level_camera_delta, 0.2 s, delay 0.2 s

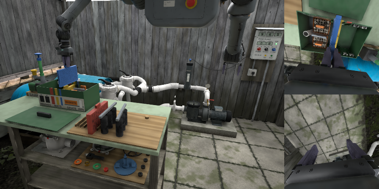R 694 293 1318, 0 100 0, -90 0 43, 94. L -530 238 1222, 0 100 0, -96 0 26, 11. Base. Camera 1373, 1 35 94, 100 -2 0

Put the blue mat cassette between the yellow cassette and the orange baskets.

L501532500500499499496 B500500500
